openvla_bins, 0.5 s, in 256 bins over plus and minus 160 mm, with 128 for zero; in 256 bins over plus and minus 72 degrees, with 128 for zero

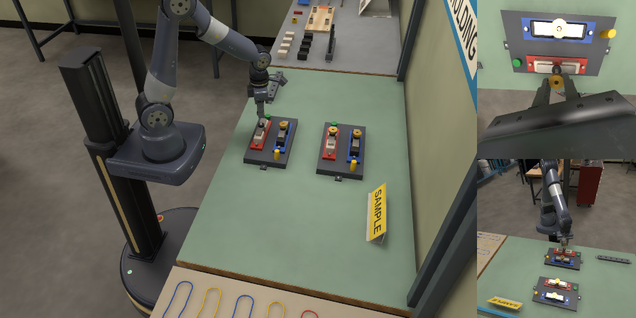R 82 -177 1422, 6 73 68, 7 67 -74, 27. Base. Camera 1816, -6 -74 -67

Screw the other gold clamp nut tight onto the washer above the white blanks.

129 139 138 128 128 128 43 128 128 128
